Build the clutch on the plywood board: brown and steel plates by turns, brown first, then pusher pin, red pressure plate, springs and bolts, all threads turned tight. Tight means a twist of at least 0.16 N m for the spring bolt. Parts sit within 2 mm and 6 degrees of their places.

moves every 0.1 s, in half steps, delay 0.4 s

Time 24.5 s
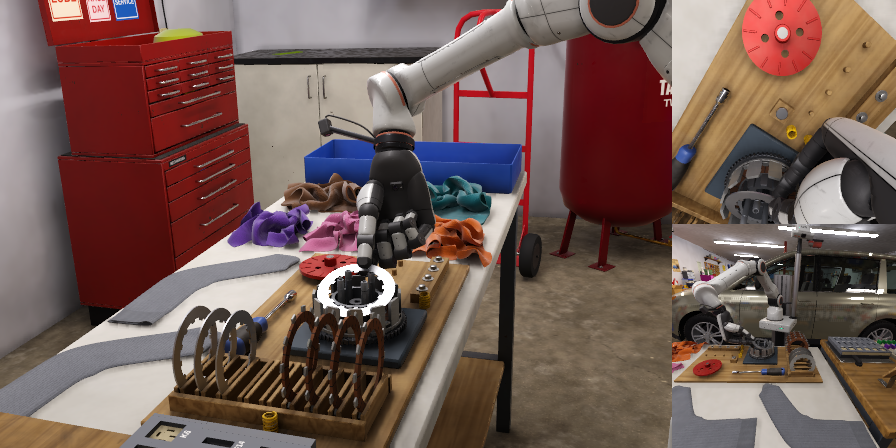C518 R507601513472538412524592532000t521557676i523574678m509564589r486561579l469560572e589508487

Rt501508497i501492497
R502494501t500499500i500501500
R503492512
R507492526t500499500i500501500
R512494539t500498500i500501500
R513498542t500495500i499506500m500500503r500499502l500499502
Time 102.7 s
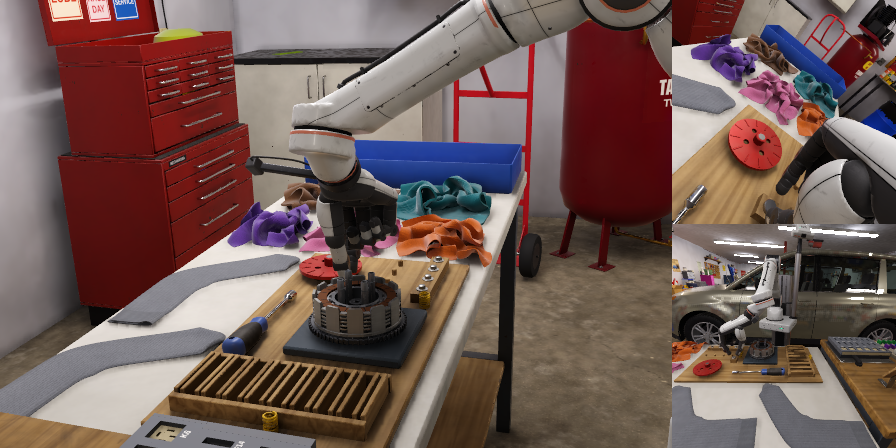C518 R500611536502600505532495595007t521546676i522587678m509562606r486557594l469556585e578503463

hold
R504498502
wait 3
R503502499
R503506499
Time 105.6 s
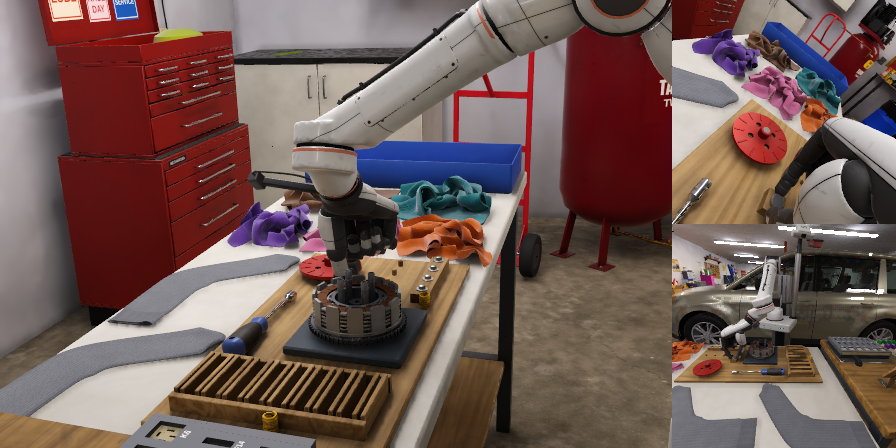C518 R500616536502600505532494595005t522547677i523584678m509562597r486557586l470557578e577504464

R504494500m500501497r499501497l500501498
R502492501
R502488501t501511497m500501498r499502498
R502486501
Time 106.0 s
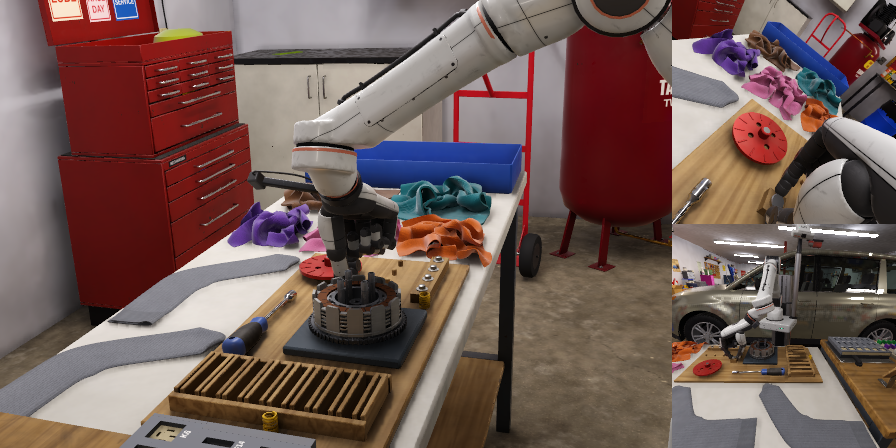C518 R500616536502600505532494595005t522547677i523583677m509563592r486558582l469558574e577504464

R502486501
R502484501
R502480501
R502470501
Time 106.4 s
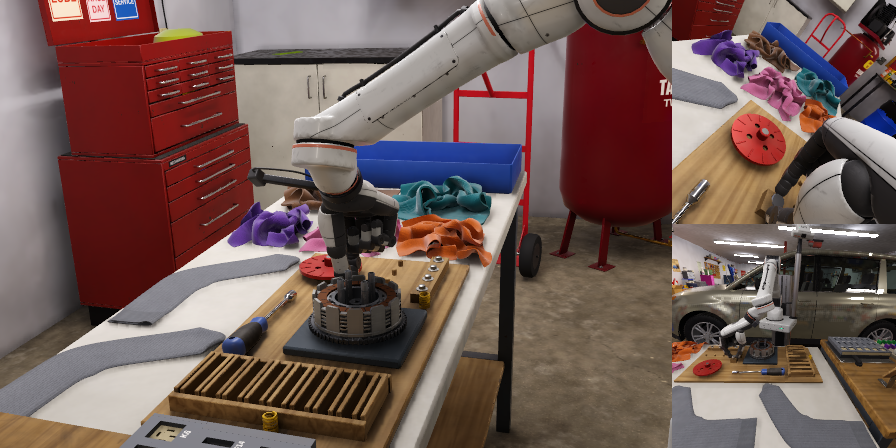C518 R500614536502600505532494595005t522548676i522584677m510564590r485560580l469559573e578504464

R504460497
R504448487
R502442472
R507446445
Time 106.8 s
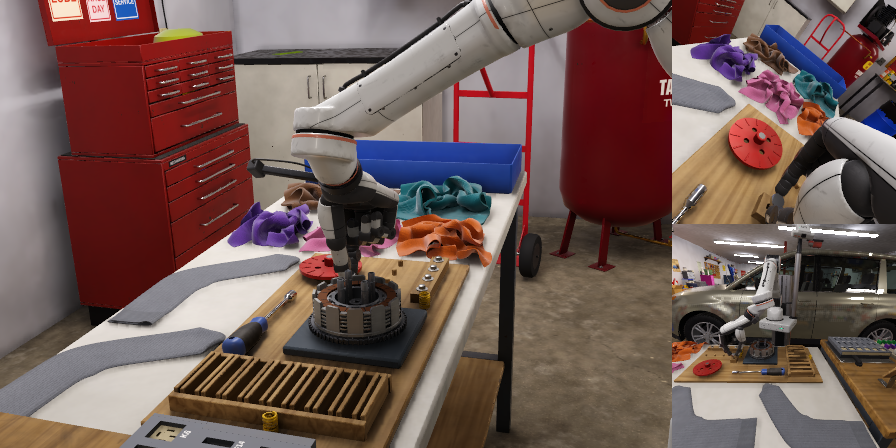C518 R500611536502600505532494595005t522548676i522584677m510564589r485560580l469559573e579503463

R509456422
R510462402
R508468397
R509478404
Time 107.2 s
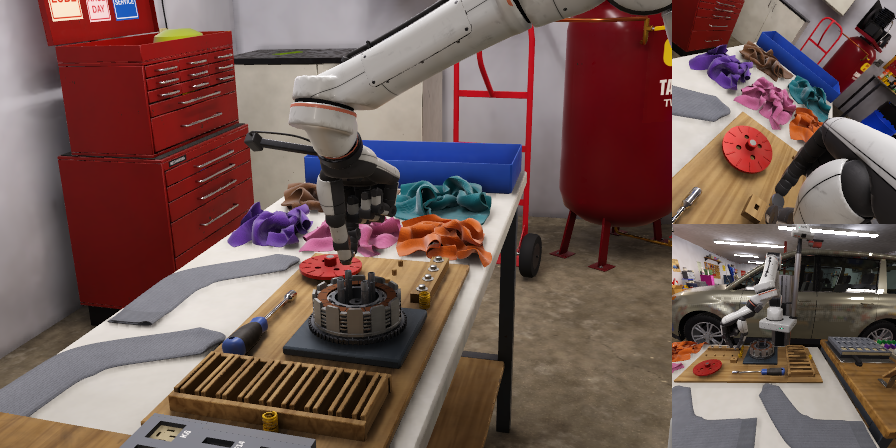C518 R501599530502600505532494595005t522548676i522584677m510564589r485560580l469559573e584497459

R508490419
R507510445
R505528471
R503540488
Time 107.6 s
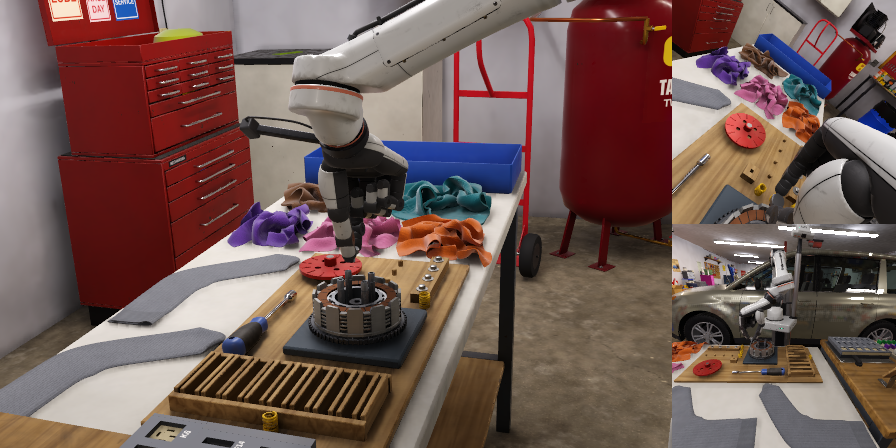C518 R502592508501600506532494595005t522548676i522584677m510564589r485560580l469559573e589492450

R504538497
R504528502
R504518502
R502506501
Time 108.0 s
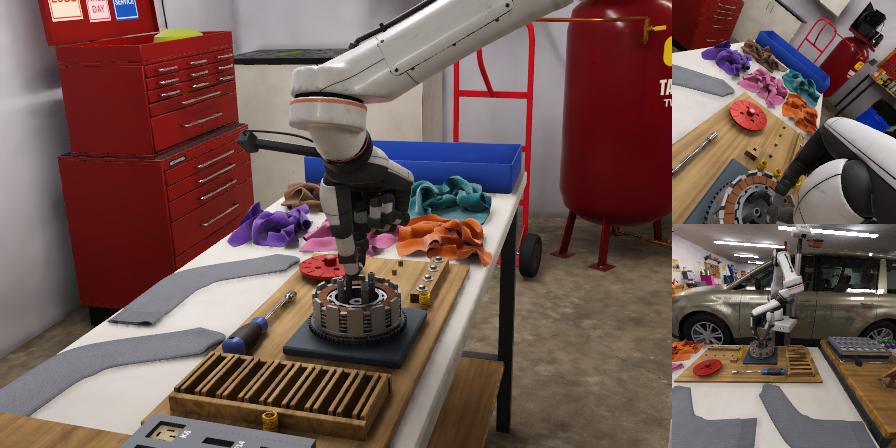C518 R502597500502600506532494595005t522548676i522584677m510564589r485560580l469559573e588492447

hold
hold
hold
R502500501
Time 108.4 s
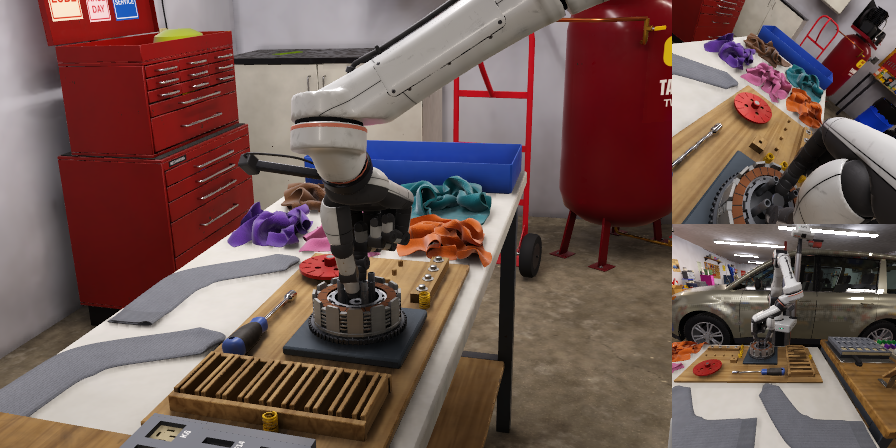C518 R502602500502600505532494595005t522548676i522584677m510564589r485560580l469559573e587493448

R502502501498500499500
hold
R502500501
hold
R503500499
R504500497
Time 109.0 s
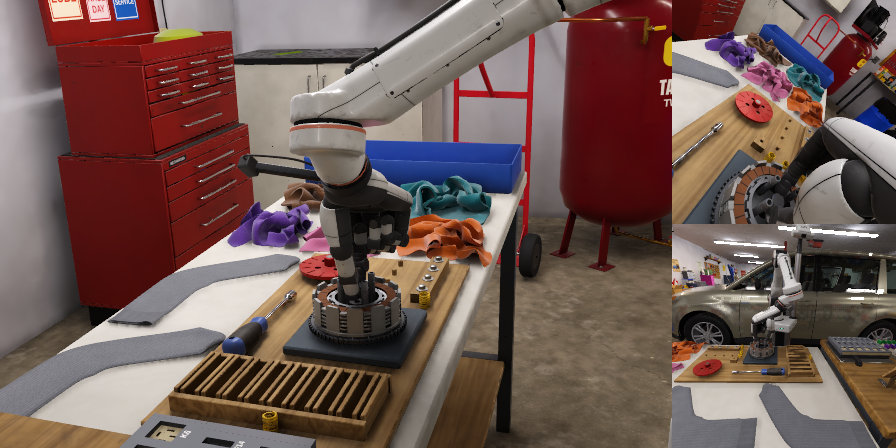C518 R502602500503600505532495595005t522548676i522584677m510564589r485560580l469559573e586493448

Rt502511497i501492498r500501499
R506498501
hold
R505498503
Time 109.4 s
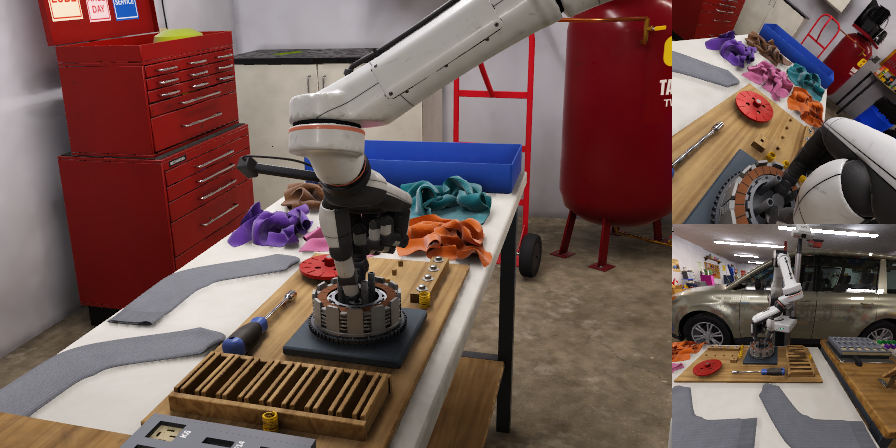C518 R502603500503600505532495595005t522548676i522584677m510564589r485560580l469559573e586493448

R503498504
R501498503
R499498502
R498498499
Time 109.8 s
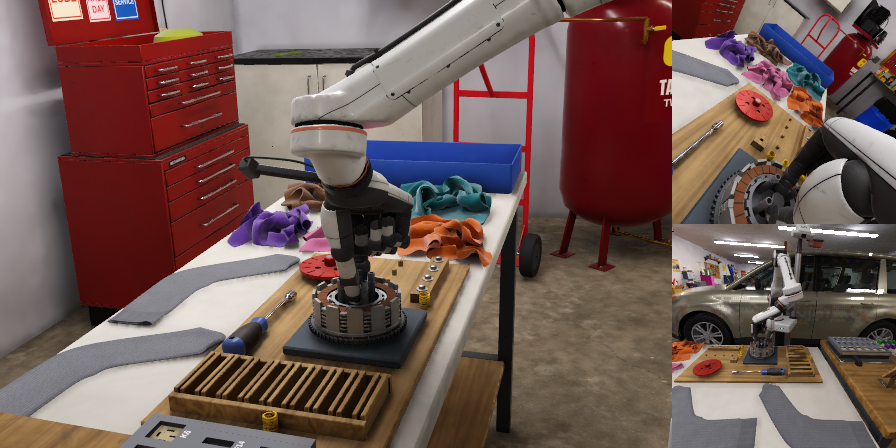C518 R503603500503600505532495595004t522549676i522585678m510564589r486561579l469559572e586493448

R502498496
hold
R505500498
hold
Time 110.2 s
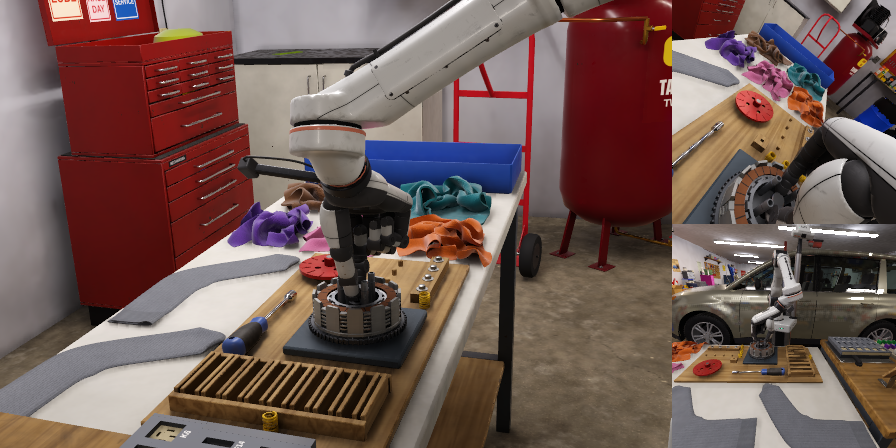C518 R502603501503600505532495595004t522549676i522585678m510564589r486561579l469559572e586494448

R505498503
hold
R504500502
R502502501
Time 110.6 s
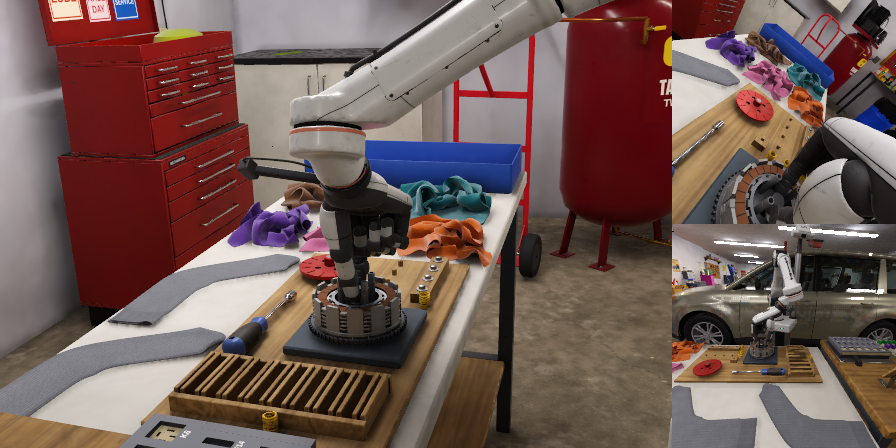C518 R502603500503600505532495595004t522549676i522585678m510564589r486561579l469559572e586494448

hold
R502500501
hold
hold
